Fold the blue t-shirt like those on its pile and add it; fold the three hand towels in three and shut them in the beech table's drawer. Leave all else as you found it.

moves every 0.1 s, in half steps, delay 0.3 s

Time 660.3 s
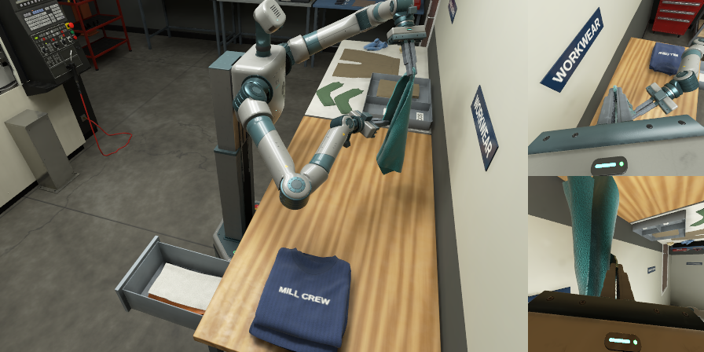C540 R628691571580527553449485585004e525696470 L638636562511574434401500483005e620618685

hold
hold
hold
hold
hold
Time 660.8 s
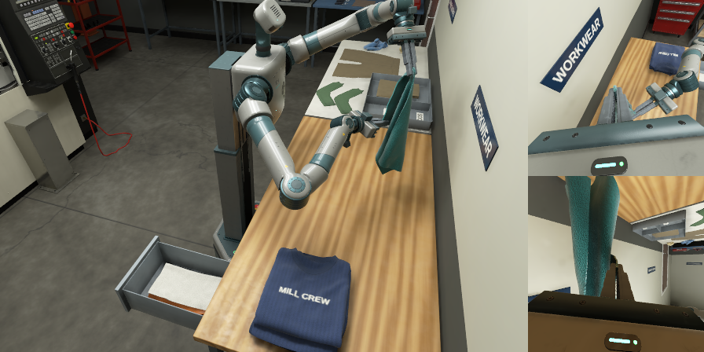C540 R628691571580527553449485585004e525696470 L638636562511574434401500483005e620618685

hold
hold
hold
hold
hold
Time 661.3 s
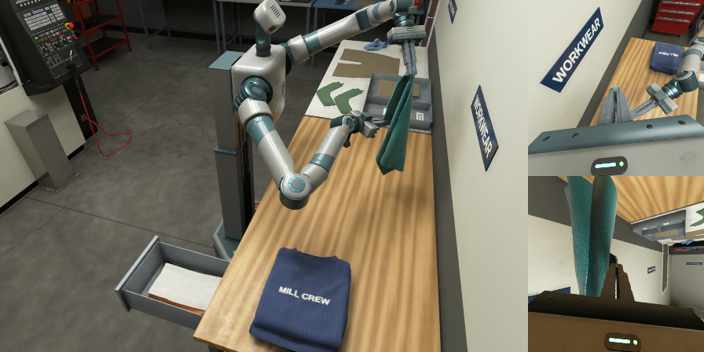C540 R628691571580527553449485585004e525696470 L638636562511574434401500483005e620618685

hold
hold
hold
hold
hold
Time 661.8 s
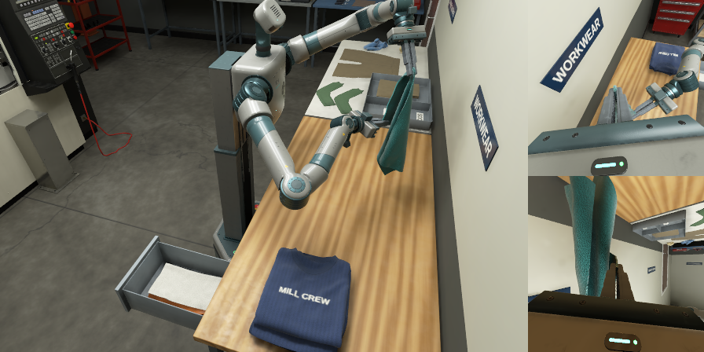C540 R628691571580527553449485585004e525696470 L638636562511574434401500483005e620618685

hold
hold
hold
hold
hold
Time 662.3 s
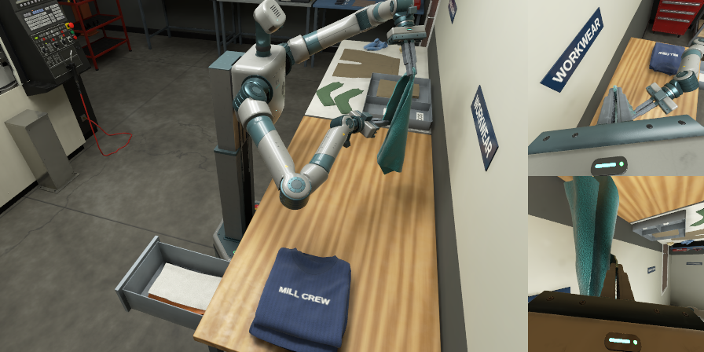C540 R628691571580527553449485585004e525696470 L638636562511574434401500483005e620618685

hold
hold
hold
hold
hold
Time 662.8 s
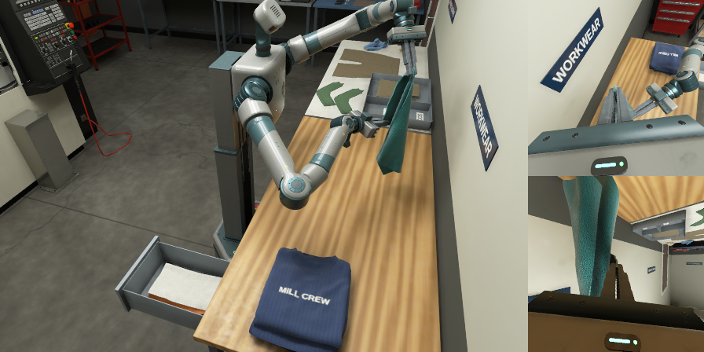C540 R628691571580527553449485585004e525696470 L638636562511574434401500483005e620618685

hold
hold
hold
hold
hold
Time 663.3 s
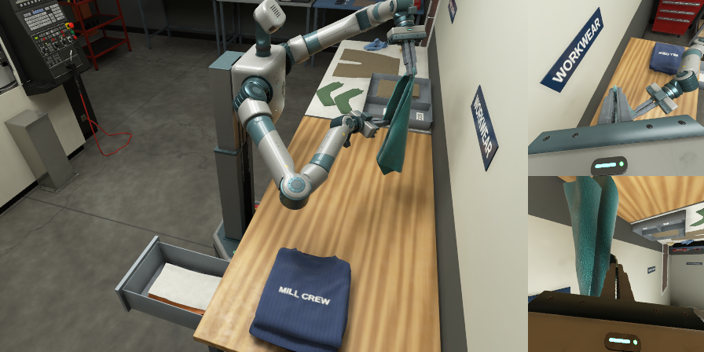C540 R628691571580527553449485585004e525696470 L638636562511574434401500483005e620618685

hold
hold
hold
hold
hold
